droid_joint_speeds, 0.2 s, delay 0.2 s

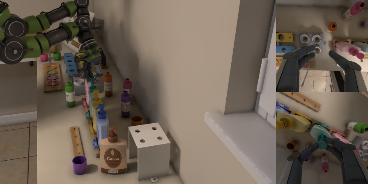R joints -34 33 64 -38 -98 -91, 595 53 203, -2 4 -100, -50 86 4, 13, tips 0 -15 144, 12 16 146, -12 14 147. L joints 18 27 80 42 -112 81, 620 318 240, 10 0 -100, -6 -100 -1, 35, tips 0 27 145, 12 -26 146, -12 -26 147. Torso joints 837. Base. Camera 431 -1274 812, 24 86 -45, 96 -27 0

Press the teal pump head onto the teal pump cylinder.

[0.00, 0.01, -0.09, 0.01, 0.06, 0.05, 1.00, 0.000, 0.030, -0.030, 0.000, -0.026, -0.021, 0.000, -0.026, -0.016, 0.00, 0.01, -0.02, 0.00, 0.01, 0.00, 0.72, 0.000, 0.000, 0.000, 0.000, 0.000, 0.000, 0.000, 0.000, 0.000, -0.001, 0.000, 0.000, 0.00]
